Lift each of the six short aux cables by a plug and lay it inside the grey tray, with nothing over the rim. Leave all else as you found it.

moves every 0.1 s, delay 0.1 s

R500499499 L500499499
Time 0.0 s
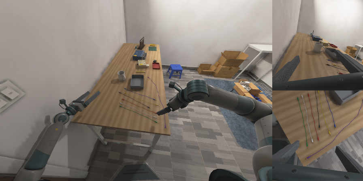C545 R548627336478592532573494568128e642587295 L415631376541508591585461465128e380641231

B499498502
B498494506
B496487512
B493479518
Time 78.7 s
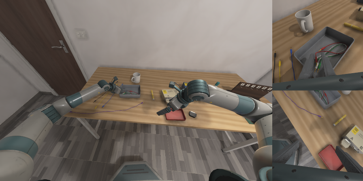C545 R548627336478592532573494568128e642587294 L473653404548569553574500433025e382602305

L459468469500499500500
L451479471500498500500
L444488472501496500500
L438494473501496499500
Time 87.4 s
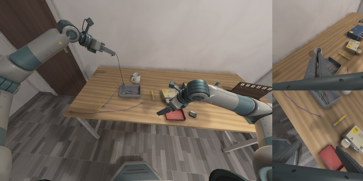C545 R548627336478592532573494568128e642587294 L462566405553562559574500433006e369555310

hold
hold
L500499499
L500504499499500500500
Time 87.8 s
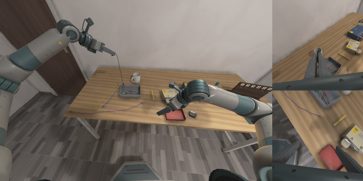C545 R548627336478592532573494568128e642587294 L462566405553562559574500433006e369555310

L501512499
L505526500499500501500
L512537502499500501500
L526542505499500501500
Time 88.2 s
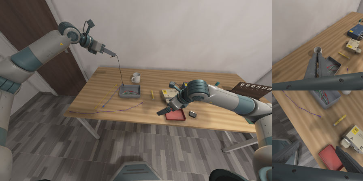C545 R548627336478592532573494568128e642587294 L463570405552562558574500433006e370558311

L540540507499500501500
L553537508498500502500
L558534506
L553539499498500502500
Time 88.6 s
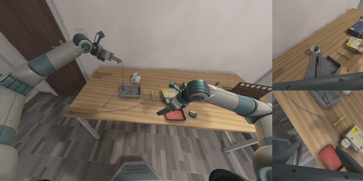C545 R548627336478592532573494568128e642587294 L475583407552564557574500433006e379563317

L543547490
L529554480499500501500e514527504
L516558472499500501500
L501557466499500501500
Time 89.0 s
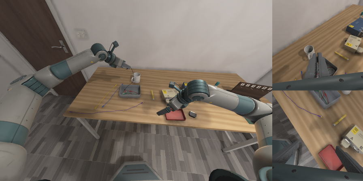C545 R548627336478592532573494568128e642587294 L487596406550566556574500433006e385569320

L487555464498500501500
L475555467498500501500
L468556473498500501500
L468560482498500502500
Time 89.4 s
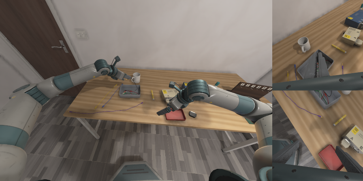C545 R548627336478592532573494568128e642587294 L485615395549568555574500433006e378581313

L472562491e485525478
L478564503e494524485
L482564514499500501500
L488560526
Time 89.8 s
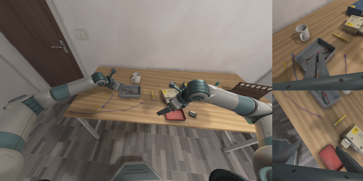C545 R548627336478592532573494568128e642587295 L476635393549569554574500433006e375588307

L494554536
L501547538
L506539536
L508529527
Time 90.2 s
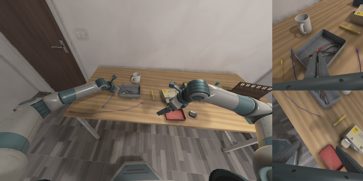C545 R548627336478592532573494568128e642587295 L475652403549570553574499433006e382594310

L507520518
L504511509
L502505503501500500519
hold
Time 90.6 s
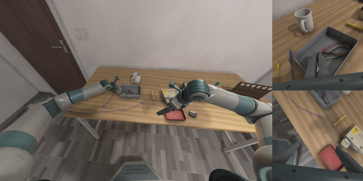C545 R548627336478592532573494568128e642587294 L477659409548570553574500433011e387597312

hold
hold
hold
hold
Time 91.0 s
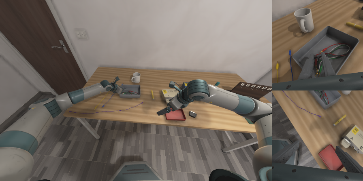C545 R548627336478592532573494568128e642587294 L477659409548569553574500433025e387597312

hold
hold
hold
hold
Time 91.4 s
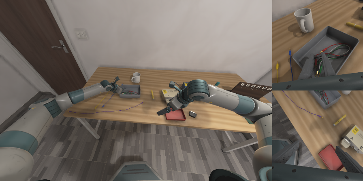C545 R548627336478592532573494568128e642587294 L477659409548569553574500433025e387597312

hold
L496491494
L490483488e486489496
L482470480
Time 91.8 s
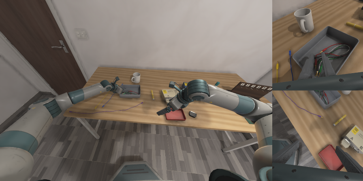C545 R548627336478592532573494568128e642587294 L477659409548569553574500433025e387597312

L474462472500499500500
L467464466499498500500
L462470463500496500500
L456481459500494500500
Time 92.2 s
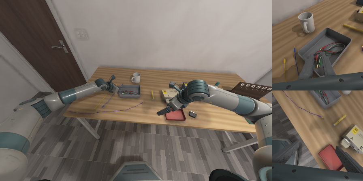C545 R548627336478592532573494568128e642587294 L469648401547570554575500434025e374591304

L451490456500492499500
L446496453500491499500
L443497453500490499500e456493448
L443499452500490500500e458490446
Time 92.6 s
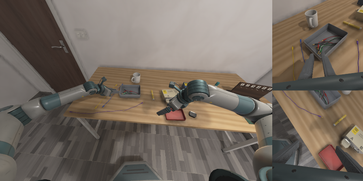C545 R548627336478592532573494568128e642587294 L453645387543569558581500441025e359590289

L443499452500489500500e460487445
L443500451500489500500e463485443
L443502451500489500500
L443507452500489500500
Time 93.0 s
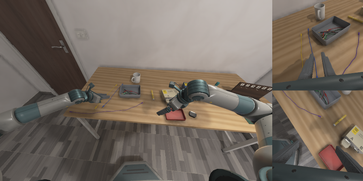C545 R548627336478592532573494568128e642587295 L435645373536569563587500451025e347585272

L444513452500490500500
L447519455500490500500
L452521459501491500500
L462518467501493500500
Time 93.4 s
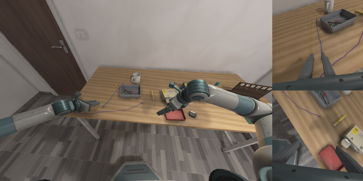C545 R548627336478592532573494568128e642587295 L418649359528569567592500461025e340580254

L473513476500495500500
L484507486500497500500
hold
hold
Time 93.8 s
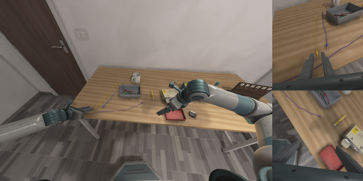C545 R548627336478592532573494568128e642587295 L409653352525568569594500466025e338578247

hold
hold
L504506510
L508513521501500500500e509518520
L512523530
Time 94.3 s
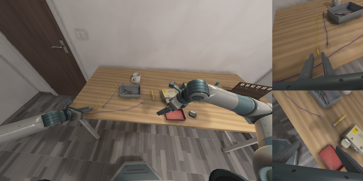C545 R548627336478592532573494568128e642587295 L409654353525568569594500466025e338580249

L513528533
L511526527501499500500
L508519520
L504511511
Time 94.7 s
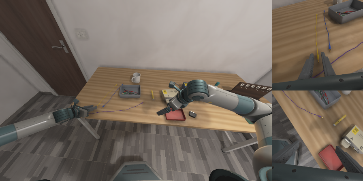C545 R548627336478592532573494568128e642587295 L413663362525568569594500467025e343589256

hold
L501501501500500500500
L501499499500500500474
hold
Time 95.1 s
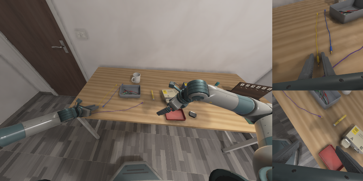C545 R548627336478592532573494568128e642587295 L413665364524568570594500467025e344590258

hold
hold
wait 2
L502493503
L504486509
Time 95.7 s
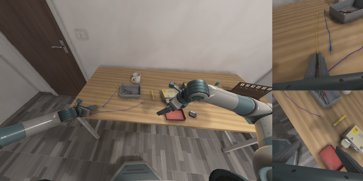C545 R548627336478592532573494568128e642587295 L414665364524568570594500467006e344590258

L509471519
L513459528
L517450538500501500500e507487535
L520447544500502500500e510486541
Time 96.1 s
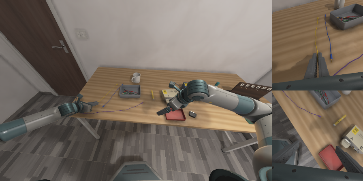C545 R548627336478592532573494568128e642587295 L417655372524567570594500467006e345588264

L522445549500503500500e513485545
L523445550500503500500e516486546
L523445551501504500500e519485547
L523445551501505500500e520483546
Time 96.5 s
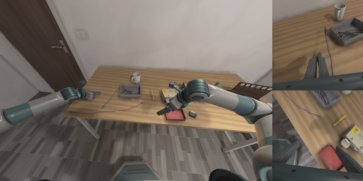C545 R548627336478592532573494568128e642587295 L424638387527568569593500464006e349583278

L523445551502505500500e522482546
L523444551502506499500
L523444551502506499500
L522443550502506499500
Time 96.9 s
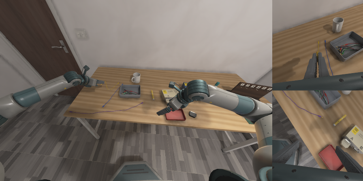C545 R548627336478592532573494568128e642587295 L430621404531566568591500458006e356577291

L522442548502507499500
L521440545502507499500
L518439539503507499500
L516438533503507499500
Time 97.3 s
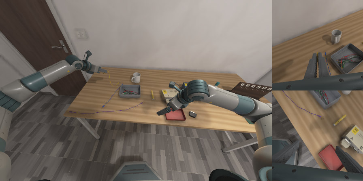C545 R548627336478592532573494568128e642587294 L436606417536565566588499452006e362572301

L514438523503507499500
L514438514502507499500
L515440503502507499500e511471514
L517444493502507499500e506474508
